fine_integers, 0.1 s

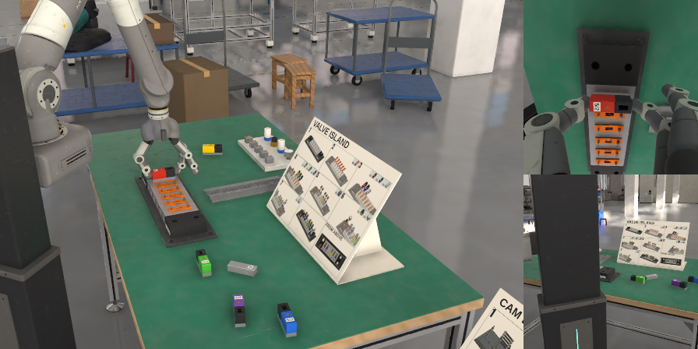R 466 -85 75, 0 0 -100, 68 -73 0, 66, tips 0 -46 175, 30 94 176, 0 43 178, -30 95 176. Base. Camera -910 -951 809, 84 33 -42, 37 -93 0
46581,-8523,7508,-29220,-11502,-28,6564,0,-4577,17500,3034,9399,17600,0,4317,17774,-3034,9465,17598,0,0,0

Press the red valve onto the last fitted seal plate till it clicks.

46593,-8522,7537,-29218,-11492,-1,6972,0,-4822,17499,3034,9407,17593,0,4604,17767,-3034,9418,17578,8,-1,2
